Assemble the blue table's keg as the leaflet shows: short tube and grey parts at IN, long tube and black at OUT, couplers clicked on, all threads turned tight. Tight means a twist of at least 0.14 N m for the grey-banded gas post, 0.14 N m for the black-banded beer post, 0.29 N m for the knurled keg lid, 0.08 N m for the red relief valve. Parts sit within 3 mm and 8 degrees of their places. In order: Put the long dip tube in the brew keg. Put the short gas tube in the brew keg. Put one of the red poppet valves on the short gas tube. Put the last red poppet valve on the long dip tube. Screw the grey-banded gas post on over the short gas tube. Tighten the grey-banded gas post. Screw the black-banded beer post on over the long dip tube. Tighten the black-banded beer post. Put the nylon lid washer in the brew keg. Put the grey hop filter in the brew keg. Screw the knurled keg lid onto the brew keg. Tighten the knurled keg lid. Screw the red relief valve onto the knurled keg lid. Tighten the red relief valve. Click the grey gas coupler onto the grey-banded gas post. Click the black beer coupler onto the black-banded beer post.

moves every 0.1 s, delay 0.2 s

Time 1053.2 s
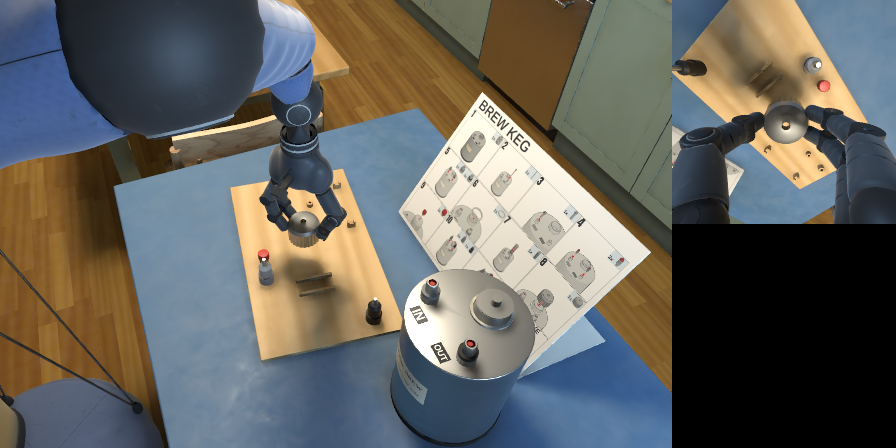C547 R489681419501600501410500544050t500464676i515536678m485536678e473538325

R521467481500482500500e490475486
R521469479500482500500
R523470478500482500500
R524471478499482500500e494489483
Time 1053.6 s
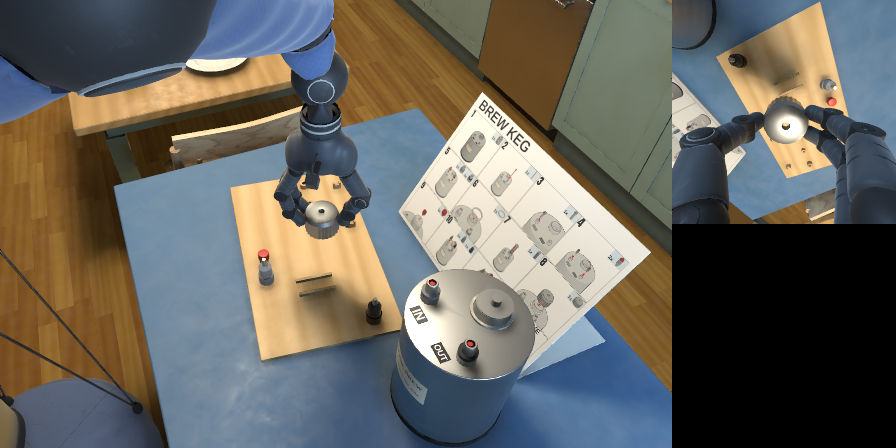C547 R499665409500600501401500515050t500464676i515536678m485536678e468524316

R524472477499482500500e497497481
R525474476499482500500
R525476475500482500500e496497483
R526476476500482499500e498502482
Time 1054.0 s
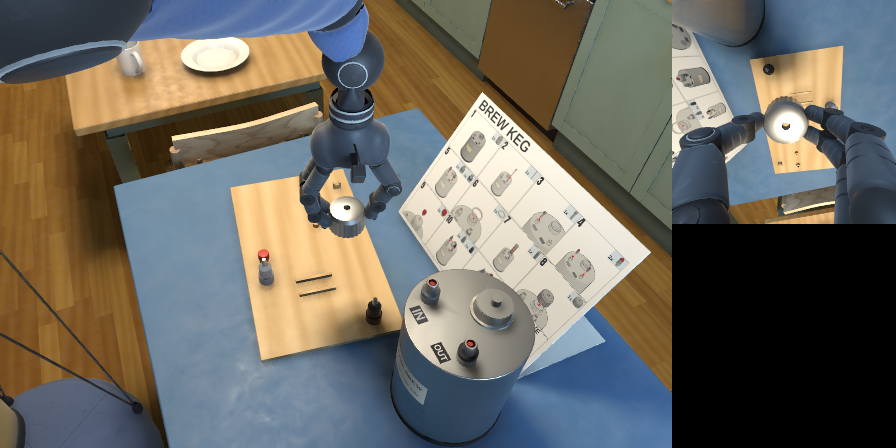C547 R510653399500600501401500488050t500464676i515536678m485536678e465519308

R526477475500482499500
R527478475499482500500
R528479474499482500500e499502491
R528481474500482499500e501506491
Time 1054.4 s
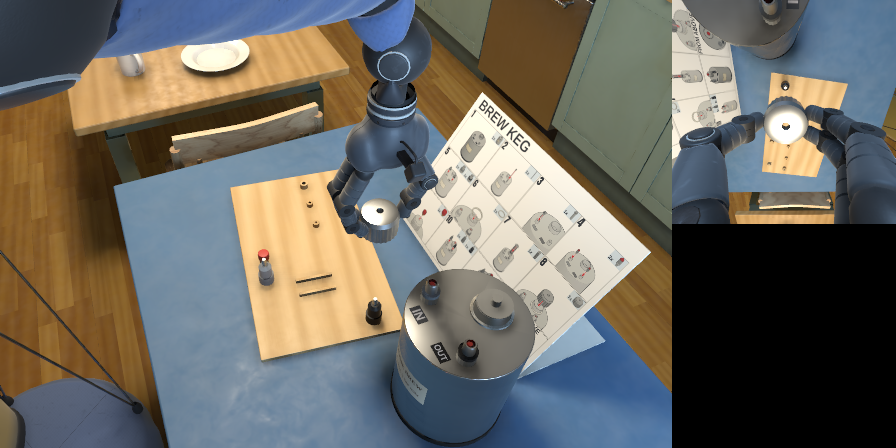C547 R520645389500600501406500465050t500464676i515536678m485536678e463518302

R528483472500482499500
R528484472499482499500
R529485473499482500500
R529490473500482500500e505509500
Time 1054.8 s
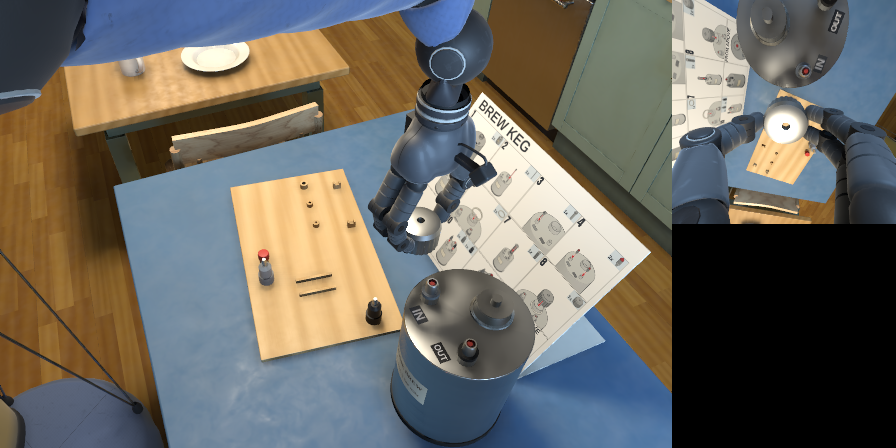C547 R535636375500600501421500438050t500464676i515536678m485536678e461516297

R529495473500483499500e506513498
R525504475500485499500e506512502
R518509482499487499500e506510506
R509509491499491499500e507512504
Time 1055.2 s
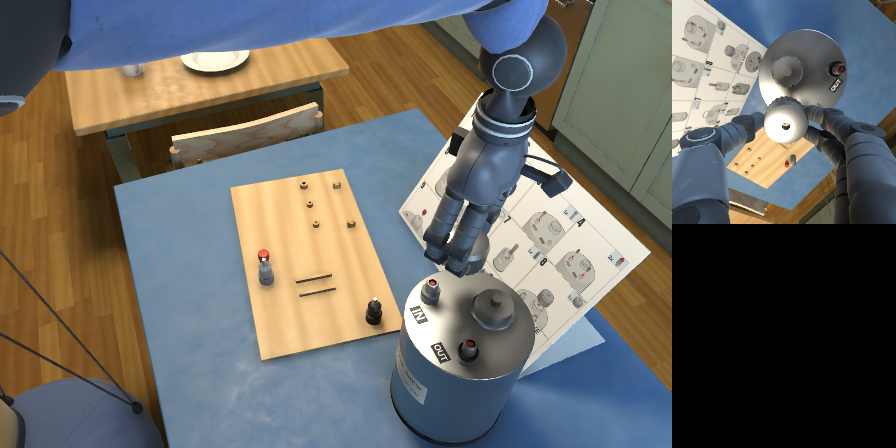C547 R546633364499600501438500422050t500464676i515536678m485536678e462517297

R502507498500494499500e507513501
R499504500e505510501
Re504507503
hold
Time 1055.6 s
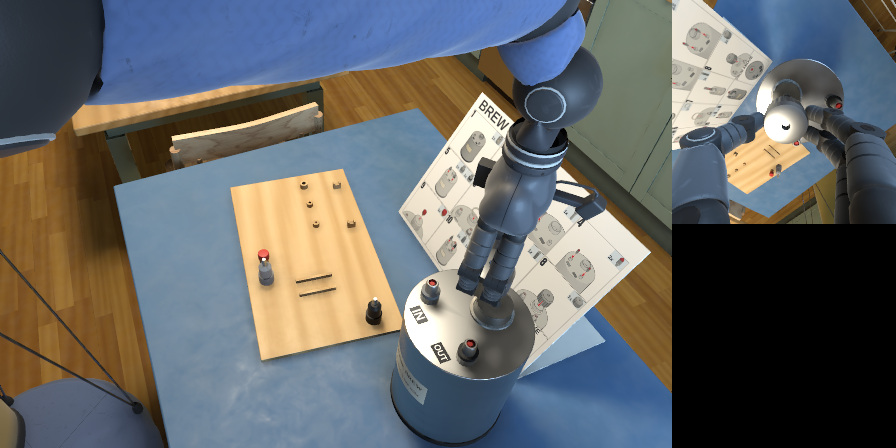C547 R552638359499600501451500413050t500464676i515536678m485536678e464521296

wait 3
R498498501
hold
R498497501
hold
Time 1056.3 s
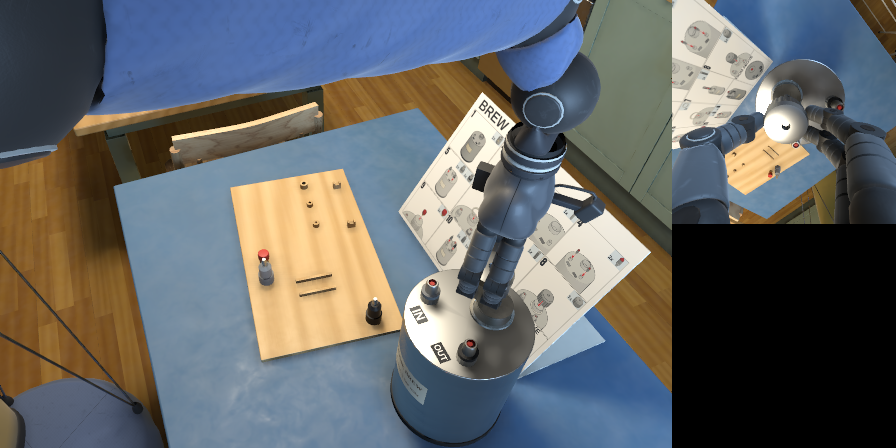C547 R552638359500600501450501413050t500464676i515536678m485536678e464521296

hold
hold
R499498501
R501499500
R502499498
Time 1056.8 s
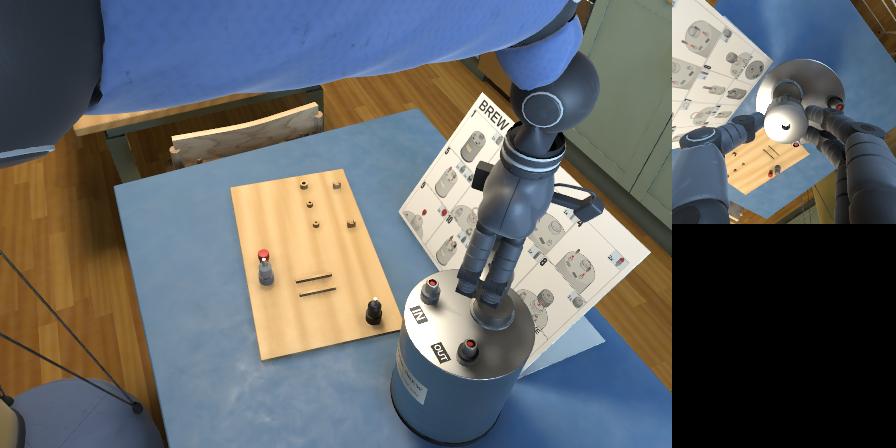C547 R552638359500600501450501413050t500464676i515536678m485536678e463521296

R503499498
R503499498
R502499499
R502499499
